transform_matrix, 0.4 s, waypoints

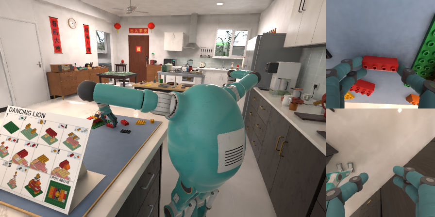R 362 -661 120, -2 -1 -100, -4 -100 1, 45, tips 0 -32 146, 12 30 146, -12 31 147. L 467 377 32, 9 -29 -95, 86 51 -7, 56, tips 0 37 145, 12 -40 147, -12 -33 147. Base. Camera -629 620 502, 82 -49 -31, -50 -86 4
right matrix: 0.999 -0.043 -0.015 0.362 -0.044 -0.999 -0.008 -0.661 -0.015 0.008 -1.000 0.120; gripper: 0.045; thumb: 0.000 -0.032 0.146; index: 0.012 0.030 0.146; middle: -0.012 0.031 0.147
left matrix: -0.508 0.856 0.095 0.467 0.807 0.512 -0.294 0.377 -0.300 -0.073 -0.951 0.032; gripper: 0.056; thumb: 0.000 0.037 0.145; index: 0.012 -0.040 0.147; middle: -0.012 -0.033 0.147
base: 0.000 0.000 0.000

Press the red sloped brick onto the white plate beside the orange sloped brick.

right matrix: 0.999 -0.043 -0.015 0.362 -0.044 -0.999 -0.008 -0.661 -0.014 0.008 -1.000 0.120; thumb: 0.000 -0.031 0.146
left matrix: -0.507 0.856 0.099 0.467 0.809 0.512 -0.288 0.377 -0.298 -0.066 -0.952 0.036; gripper: 0.074; thumb: 0.000 0.046 0.145; index: 0.012 -0.048 0.147; middle: -0.012 -0.046 0.147
